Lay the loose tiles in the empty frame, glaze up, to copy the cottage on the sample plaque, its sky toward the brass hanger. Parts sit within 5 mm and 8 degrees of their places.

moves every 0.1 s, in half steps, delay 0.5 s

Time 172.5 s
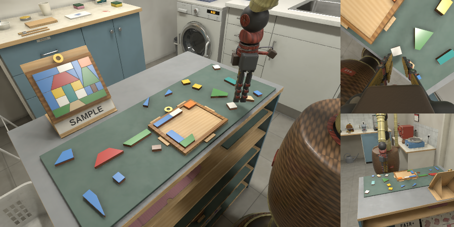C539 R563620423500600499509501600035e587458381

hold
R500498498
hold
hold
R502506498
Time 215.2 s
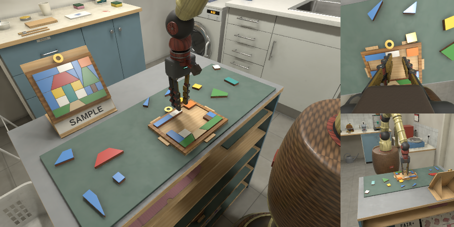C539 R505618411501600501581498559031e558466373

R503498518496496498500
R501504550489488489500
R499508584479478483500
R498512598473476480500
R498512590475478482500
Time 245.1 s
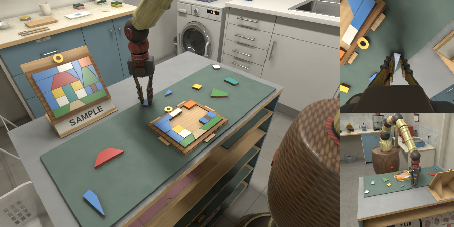C539 R470629431501600499400501503018e537490387

R506468498500506502500
R514462497500512500500
R533460492500530500500
R553464487498552500500
R565472484498566500500
R571480482498572498500
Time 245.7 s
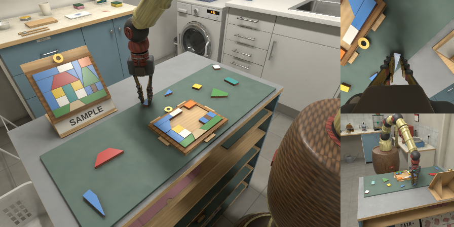C539 R470628431501600499400501503017e537489387

R573490483500576498500
R571496482500576498500
R571498482500576498500
R571498480498574498500
R573496483498576500500
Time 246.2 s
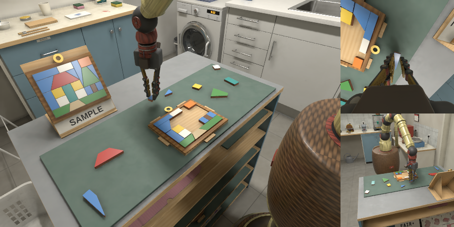C539 R479619429499600499406500535017e545480384

R573498481498576500500
R573498483500576500500
R571502480500574498500
R569506482500574498500
R569512482498572498500
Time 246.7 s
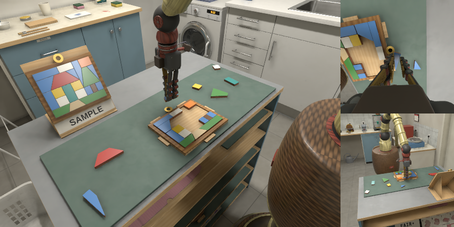C539 R497618424500600500448500585017e554472381

R561512486498564500500
R549510487500550500500
R531506492500530500500
R514502495500514498500
hold
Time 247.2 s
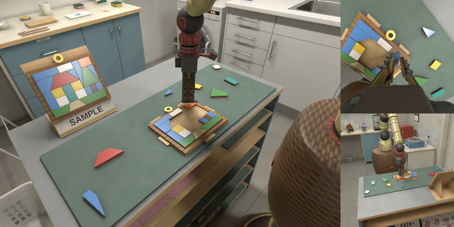C539 R513619420500600500504500600017e563466378

hold
R502498500
R502498500500500502500
hold
hold
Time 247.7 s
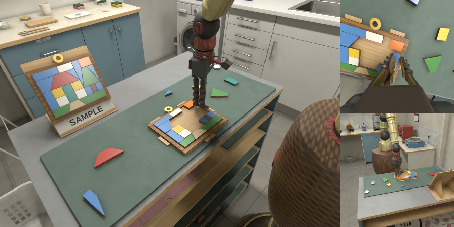C539 R524622417500600500546501589017e567465378

hold
hold
R500500500
R500504500
R500508500500502500500
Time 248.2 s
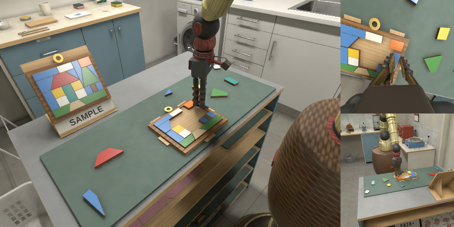C539 R524622417500600499547501588017e567465378

R502510500
R502510500
R502508498
R502506498
hold
R502500502
R502498502500500500510
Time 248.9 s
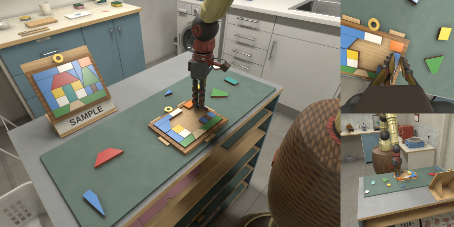C539 R524624417500600499548501588017e566466379

R504498502500500500505
hold
hold
hold
hold
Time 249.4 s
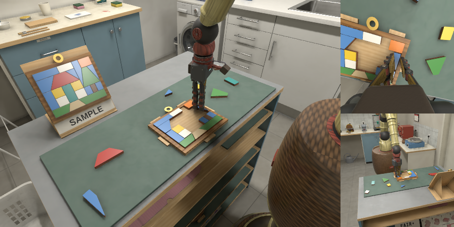C539 R524626417500600499548500588017e565467380

hold
hold
R502488498
R502478500500500500540
R504468502500504500540
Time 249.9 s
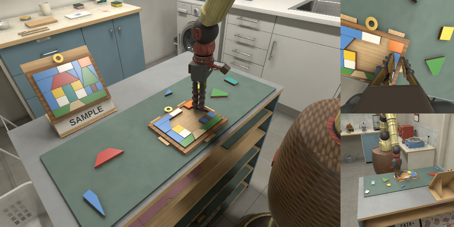C539 R524626418500600499548500588023e565468380

R510464507500512500540
R525470522500536500540
R538478536500560500540
R547488549500576500540
R551494553500582500535
R553500553500584500500
R553504551500584500500
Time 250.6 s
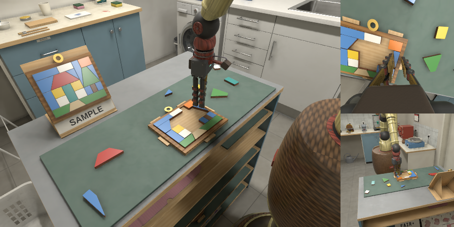C539 R525621418500600499551500586026e568464378

R553508551500584498500
R553512549500582498500
R543512543500570498500
R534510532502556500500
R521504517502534500500
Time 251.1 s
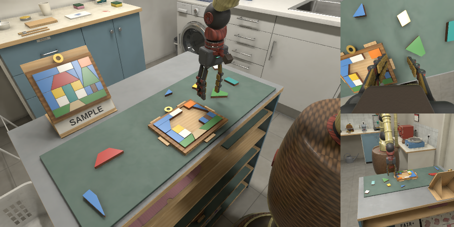C539 R535619430500600499592500540068e574463383

R512502507502516498500
hold
R500498498
R500496498500500500500
hold
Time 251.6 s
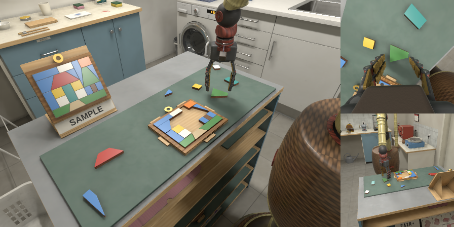C539 R547622441500600499597500476076e578466391

hold
R502506498
R502514498
R502524496
R500524498502500500486
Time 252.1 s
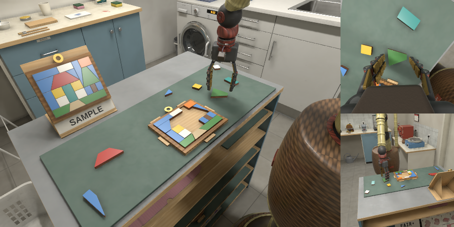C539 R548623442501600500595499469076e579467392

R500518498
R500508498
hold
hold
R502496498
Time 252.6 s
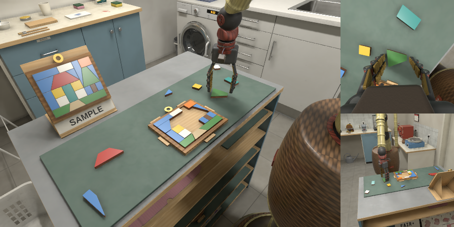C539 R548625442501600499595499469076e578469393

hold
hold
hold
hold
hold
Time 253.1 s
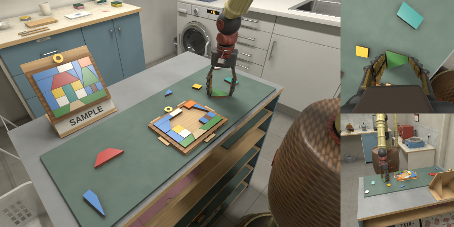C539 R548629442501600500595499469076e577470395

hold
R500496496
hold
hold
hold
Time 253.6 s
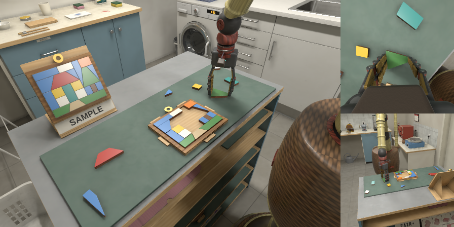C539 R548629442501600500595499469066e577470395

R500488498
R500478498
R498468496500496502500
R497464492500488500500
R489460485500468500500
R479464477500446500500
R476474468498432500500
R474484466498426500500
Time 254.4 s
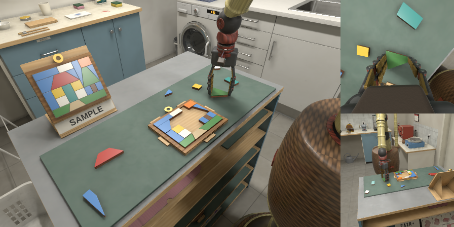C539 R548627442501600500595499469066e577469393

R472492466500422500500
R472496466500422500500
R474496466500422500500
R474496466500422500500
R474496466500422502500
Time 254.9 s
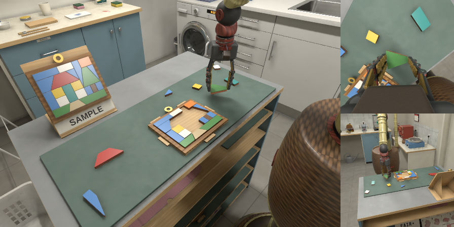C539 R545619438500600500600500502066e578464388

R472496466498424502500
R474496466498424500500
R474496466500422500500
R474498466500422502500
R472496466500422502500
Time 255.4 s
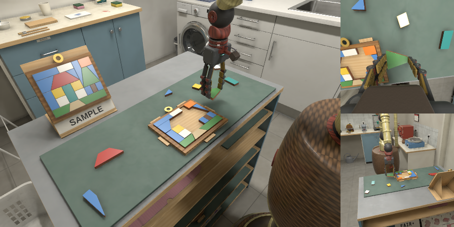C539 R538619431501600500581499559066e575463383

R474498466500424500500
R474500468500424500500
R474508468500424502500
R474512468500424502500
R480512473500434502500
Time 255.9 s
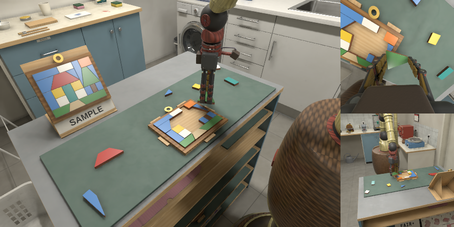C539 R531619422501600499518500598066e572462379

R483508479500450500500
R491504487498470500500
R496502494498484500500
R500498498500494502500
hold
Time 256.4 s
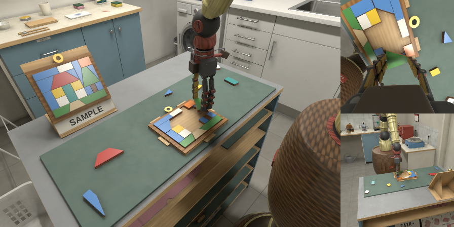C539 R524620414500600500453501588066e567463376

hold
hold
hold
hold
hold
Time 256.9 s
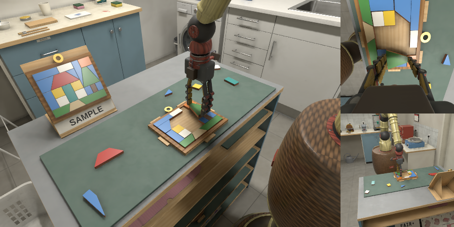C539 R521622411501600499432501573066e565465375

R504496502
hold
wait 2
R502500500
R502502498
R502506498
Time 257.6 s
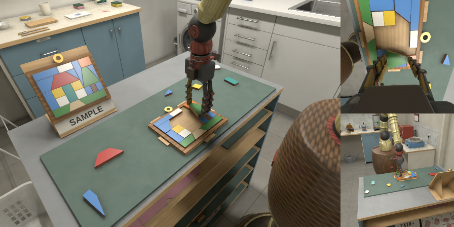C539 R521622411500600499432501573066e565465375

R502508498
R502508500
R502506500
R502502500
R506500500
R506498500500500500510
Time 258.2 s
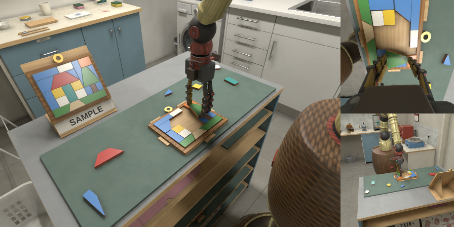C539 R521623411500600499432501573066e565465375

R506498500500500500505
hold
R502496500
hold
hold
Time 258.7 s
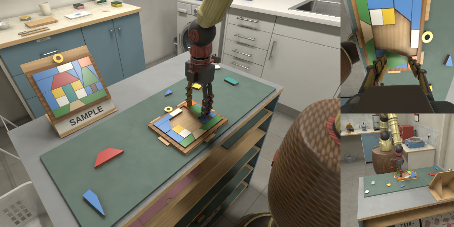C539 R521625411500600499432501573066e564466376

hold
hold
R502488500
R502480500500500500472
R506468506500502500500
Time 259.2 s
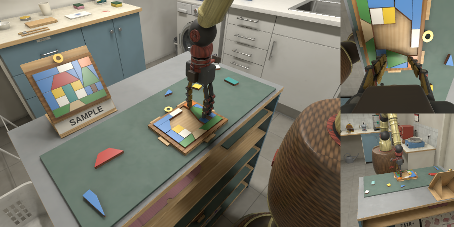C539 R521625411500600499432501573072e564466376

R511466517500504500500
R521472551500508500500
R533484584500514500500
R541494609500518500500
R545498617500520500500
R547498619500520500500
R547496619502522500500
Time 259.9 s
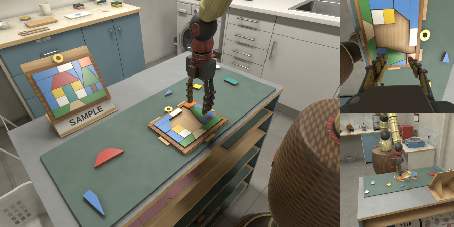C539 R522621412500600499432501574069e567463375

R547496617502522500500
R547498617502520498500
R547496619502520498500
R547498619502522498500
R545498619502522500500
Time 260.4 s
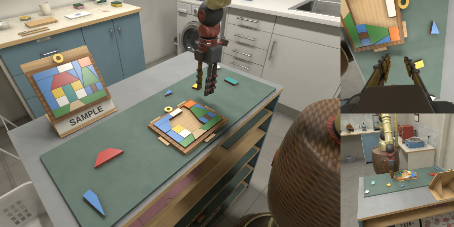C539 R531619438500600498444501583044e572466388

R545504617502520500500
R545508617502520500500
R543512611502520498500
R536510596504518498500
R527508574504514500500
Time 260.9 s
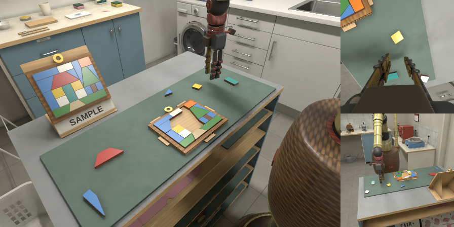C539 R542619468500600498460502592044e577474404

R517504543504508500500
R509500519502504500500
R502498504
hold
hold
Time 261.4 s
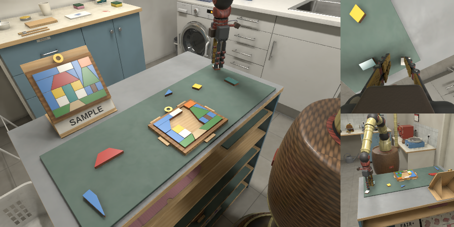C539 R553622497500600498477502597044e582487420

hold
R500496496
R498494494
hold
hold
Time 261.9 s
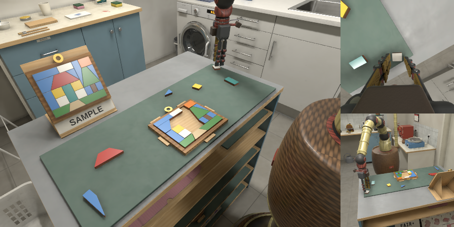C539 R555623503499600498481501598044e583491423

hold
R500504496
R500514496
R500522496
R502524498502500500487
R502516498
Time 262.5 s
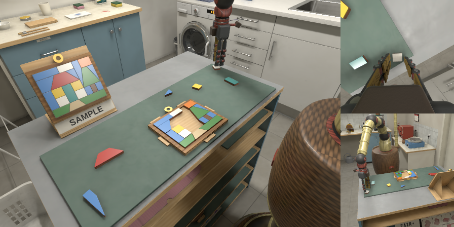C539 R555623503499600499480501598044e583490423

R502506498
R500498498500500500500
hold
hold
hold
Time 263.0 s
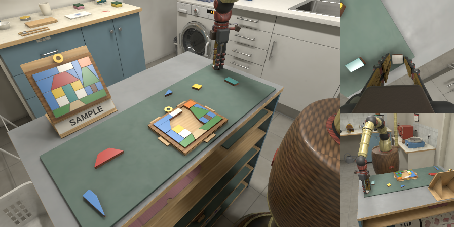C539 R555628503499600499480501598044e582493424

hold
R500488496
R500478496
R499466490500502500500
R493462478500506500500
R484462443500514500500
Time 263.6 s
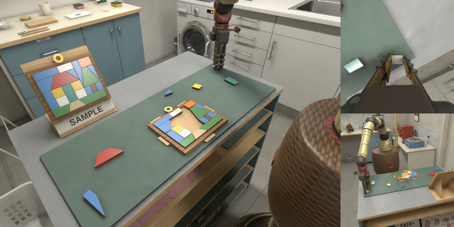C539 R555629503500600499481501598034e582494425

R472464410500522500500
R463470383500530498500
R460478373498532498500
R460490371498532500500
R460496373498532502500
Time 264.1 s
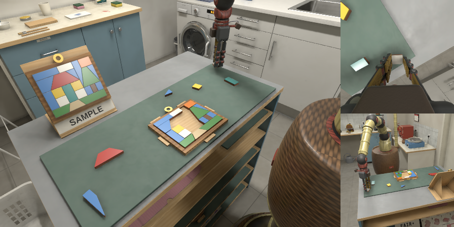C539 R554623500499600499483501599034e582490422

R460498371498534502500
R460498371498534500500
R458496371498534500500
R458498371496534500500
R458496371498534502500
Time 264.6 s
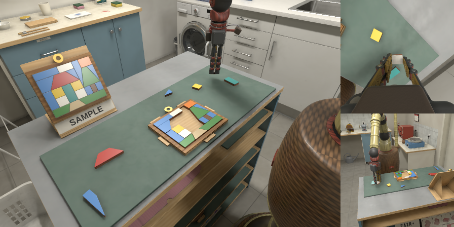C539 R546618474500600501506499600034e579475406

R460498371498532502500
R458498373498532502500
R460502371496532502500
R460508373498534500500
R460512377498532502500
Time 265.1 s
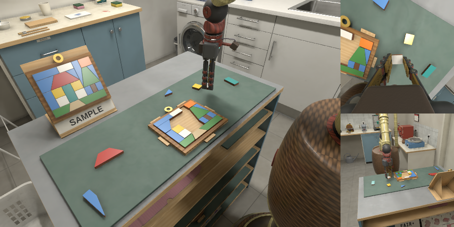C539 R535618439501600500538499592034e574466389

R467514394498528502500
R473510416496522502500
R485506449496514502500
R491502477
R498500494498502502500
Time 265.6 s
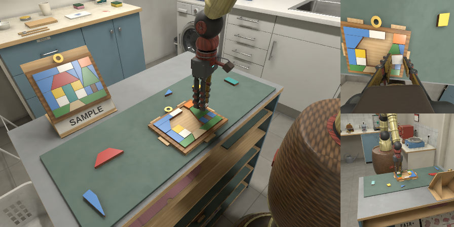C539 R525619407501600501563498578034e569461373

hold
hold
hold
hold
hold
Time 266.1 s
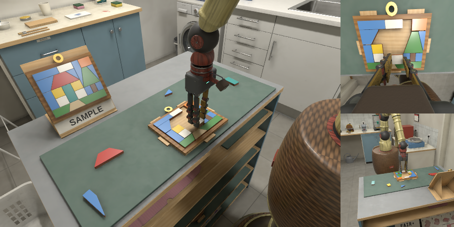C539 R520622392501600500573499569034e565462365

R504496504
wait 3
R502498500
R502502502
R504506502
R504508502
